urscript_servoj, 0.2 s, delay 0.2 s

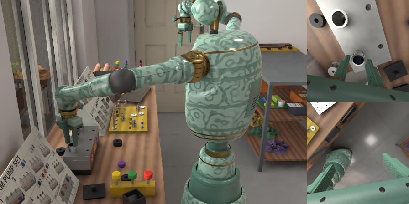R joints 147 73 -123 102 153 -129 74, 404 -429 365, 0 0 -100, 0 -100 0, 110. L joints 106 71 -122 78 -104 81 -113, 453 537 116, 0 0 -100, -100 7 0, 37. Torso joints 359. Base. Camera -491 1448 807, 48 -80 -37, -86 -51 0
servoj([2.5572, 1.2709, -2.1428, 1.7888, 2.6715, -2.2505, 1.2853]) # right
rq_move(0) # right
servoj([1.8465, 1.2399, -2.1378, 1.3589, -1.8233, 1.4067, -1.9656]) # left
rq_move(170) # left
set_torso([0.359])
set_base([0.000, 0.000, 0.0000])

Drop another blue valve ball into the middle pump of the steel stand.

servoj([1.8719, 1.2498, -2.1381, 1.3933, -1.8456, 1.4325, -1.9572]) # left
set_base([0.000, 0.000, -0.0001])
